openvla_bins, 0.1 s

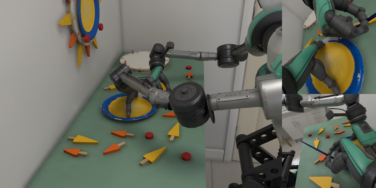R 100 13 1151, 51 85 -15, -71 31 -64, 0, tips 18 38 106, 19 53 108, 7 45 62, -10 43 56, -22 42 51. L -36 57 1198, 3 89 46, -14 46 -88, 96, tips 15 36 106, 21 -130 107, 4 -130 108, -13 -131 105, -31 -125 83. Base. Camera 603, -3 -89 -46

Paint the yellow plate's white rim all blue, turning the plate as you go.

126 124 137 128 117 123 0 128 128 128 128 128 128 128 128 128 128 128 128 128 128 128 128 128 128 128 128 128 255 128 128 128 128 128 128 128 128 128 128 128 128 128 128 128 128 128 128
